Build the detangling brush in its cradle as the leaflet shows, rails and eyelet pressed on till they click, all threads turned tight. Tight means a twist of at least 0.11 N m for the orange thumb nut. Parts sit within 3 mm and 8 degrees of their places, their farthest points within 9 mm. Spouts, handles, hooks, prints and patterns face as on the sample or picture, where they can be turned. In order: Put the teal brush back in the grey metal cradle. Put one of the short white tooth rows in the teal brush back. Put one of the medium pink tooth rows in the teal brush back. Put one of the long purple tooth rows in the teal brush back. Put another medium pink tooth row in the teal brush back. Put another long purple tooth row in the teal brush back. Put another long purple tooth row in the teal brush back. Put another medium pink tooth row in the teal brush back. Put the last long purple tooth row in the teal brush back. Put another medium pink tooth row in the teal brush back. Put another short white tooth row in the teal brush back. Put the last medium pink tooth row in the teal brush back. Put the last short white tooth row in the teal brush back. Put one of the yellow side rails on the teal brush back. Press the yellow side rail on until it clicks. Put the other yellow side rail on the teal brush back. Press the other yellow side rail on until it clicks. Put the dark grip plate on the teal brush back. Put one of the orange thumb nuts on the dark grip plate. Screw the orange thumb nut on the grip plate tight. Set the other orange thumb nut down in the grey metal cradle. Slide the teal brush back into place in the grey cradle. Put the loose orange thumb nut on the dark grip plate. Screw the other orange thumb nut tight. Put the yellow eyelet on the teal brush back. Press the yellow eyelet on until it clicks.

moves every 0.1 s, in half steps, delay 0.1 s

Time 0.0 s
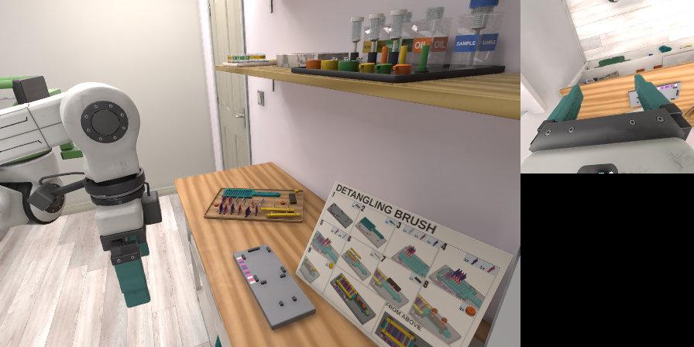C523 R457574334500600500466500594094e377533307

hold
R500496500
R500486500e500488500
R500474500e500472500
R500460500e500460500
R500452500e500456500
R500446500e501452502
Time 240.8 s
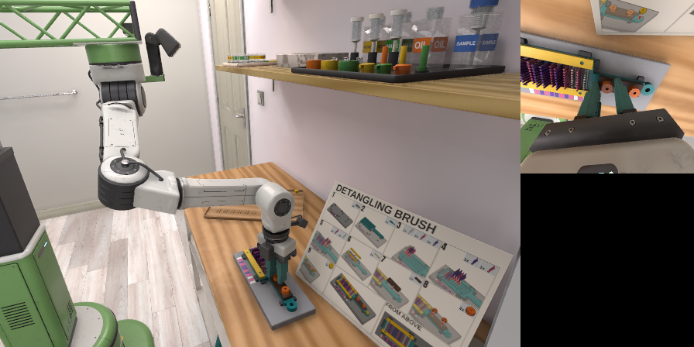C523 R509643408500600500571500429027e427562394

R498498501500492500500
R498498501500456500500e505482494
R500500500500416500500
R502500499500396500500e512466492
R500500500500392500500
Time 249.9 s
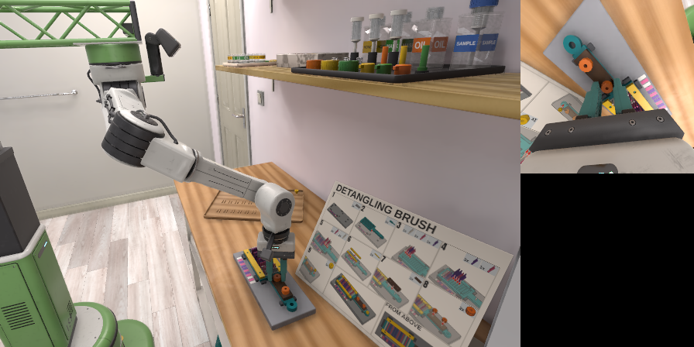C523 R510643408500600500400500491025e439537393

R498500501500392500500e507488502
R500498500500392500500
R500498500500390500500
R500500500500390500500e509490503
R500500500500392500500
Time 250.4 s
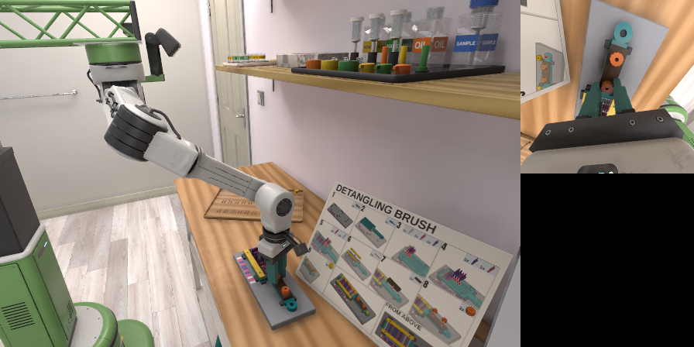C523 R509643408500600500452500412025e441534393

R501498502500398500489e505488503
R498498501500430500500
R500500500500464500500
hold
R500498500500496500500
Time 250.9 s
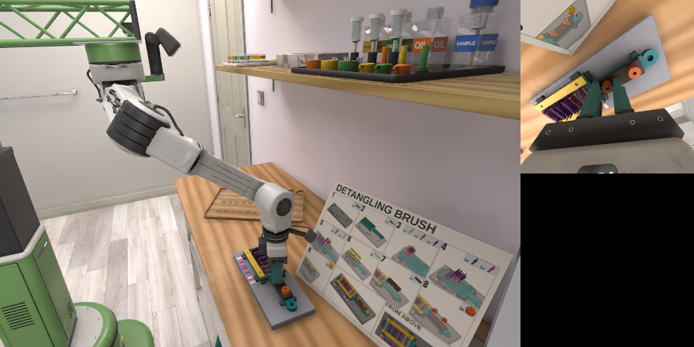C523 R509643408500600500503500400019e442533394

hold
hold
R500498500500500500493
R500498500500500500504
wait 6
R500498500500544500500e500498500
R500498500500588500500
R500498500500608500500
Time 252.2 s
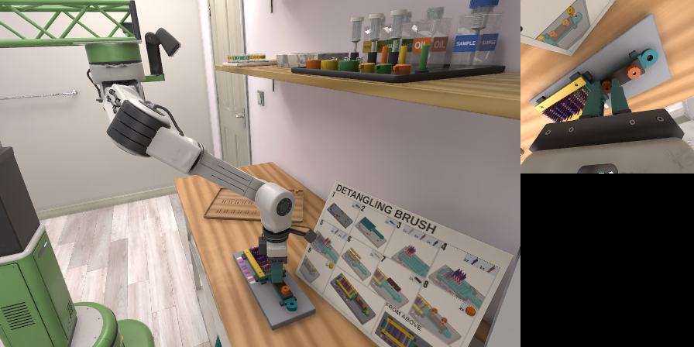C523 R509643408500600500483500401018e442533393

R500498500500610500500e491506497
R498498501500610500500
R498498501500610500500
R500500500500610500500e493510498
R500500500500608500500
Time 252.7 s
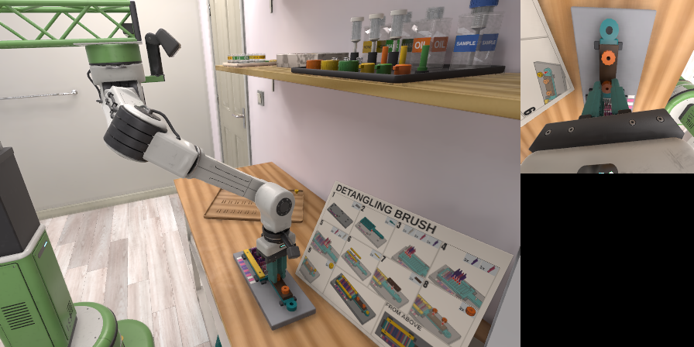C523 R509643408500600500409500459018e439536393

R500498500500608500500
R500498500500610500500e491514497
R500498500500610500500
R500498500500610500500e493510498
R498498501500610500500
